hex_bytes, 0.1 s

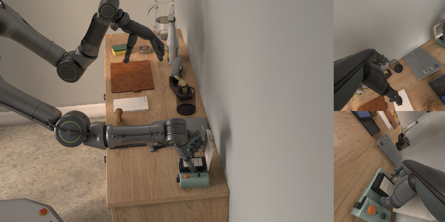R 38 1200 1578, 34 94 2, -3 -1 100, 42, tips 18 14 148, 18 97 149, 7 52 87, -12 48 76, -26 47 68. L -134 973 1954, 0 100 0, -99 0 -10, 114, tips 18 13 147, 25 -124 148, 5 -124 149, -15 -125 145, -33 -123 122. Camera 1244, -2 53 85, 100 4 0

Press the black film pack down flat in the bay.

7F37FB7BC82A81E890A21800800800800800800800800800800800800800800800800800800800800800000800800800800800800800800800800800800800800800
